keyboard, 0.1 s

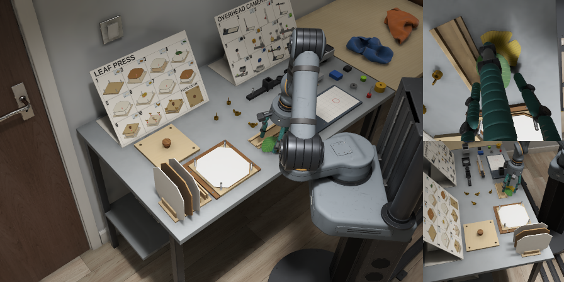R 239 1228 1227, -12 98 14, 87 17 -45, 74. Base. Camera 2057, 1 71 71, 100 -1 0

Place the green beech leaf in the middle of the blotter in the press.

> a1 f3
